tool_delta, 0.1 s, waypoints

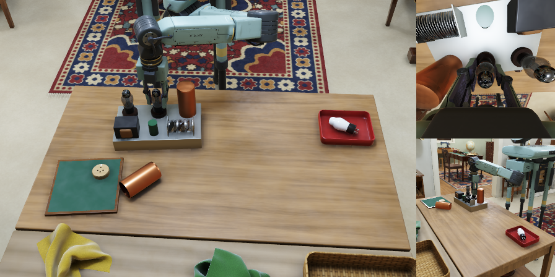R -187 974 1092, -1 100 0, -99 -1 11, 36. Base. Camera 1081, -2 73 69, 100 3 0

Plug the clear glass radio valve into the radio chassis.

R500500499500500500520 B500500500
